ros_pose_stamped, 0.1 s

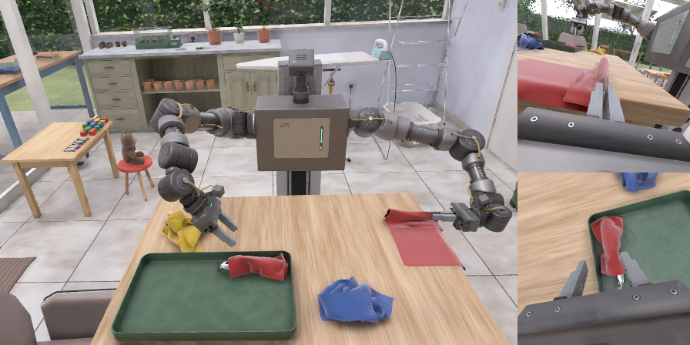R 655 -212 124, -2 64 -77, 100 3 0, 55. L 412 437 14, 4 -100 7, -100 -5 -4, 6. Base. Camera 1459 -66 756, -88 -7 -48, -6 100 -4
right_pose: {position: {x: 0.6549, y: -0.2123, z: 0.1239}, orientation: {x: -0.654, y: -0.677, z: -0.234, w: 0.244}}
right_gripper: {position: 0.0554}
left_pose: {position: {x: 0.4120, y: 0.4369, z: 0.0142}, orientation: {x: 0.482, y: -0.480, z: 0.540, w: 0.496}}
left_gripper: {position: 0.0057}
base: {forward: 0.0000, left: 0.0000, turn_left: 0.000}

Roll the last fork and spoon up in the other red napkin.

right_pose: {position: {x: 0.6551, y: -0.2124, z: 0.1239}, orientation: {x: -0.654, y: -0.677, z: -0.234, w: 0.244}}
left_pose: {position: {x: 0.4148, y: 0.4376, z: 0.0142}, orientation: {x: 0.526, y: -0.437, z: 0.492, w: 0.538}}
left_gripper: {position: 0.0050}
